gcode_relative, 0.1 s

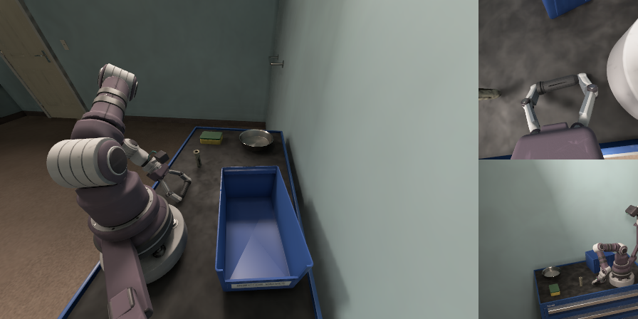R 128 105 14, 45 -46 -76, -71 -70 0, 67. Camera 54 -273 399, 49 61 -62, 78 -62 0

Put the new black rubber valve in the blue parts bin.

G91 G1 X0.0 Y0.0 Z0.0 A0.0 B0.0 C0.0 S57.9
